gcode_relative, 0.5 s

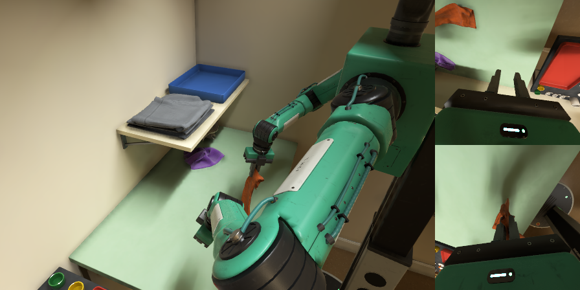R 405 -25 187, 11 9 -99, -75 -65 -15, 7. L 377 382 250, 42 -16 -90, 0 98 -17, 30. Base. Camera 63 836 953, 43 -71 -56, -85 -53 2

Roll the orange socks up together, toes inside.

T1 G91 G1 X8.6 Y-9.5 Z55.8 A0.2 B-3.8 C-7.3 S5.4
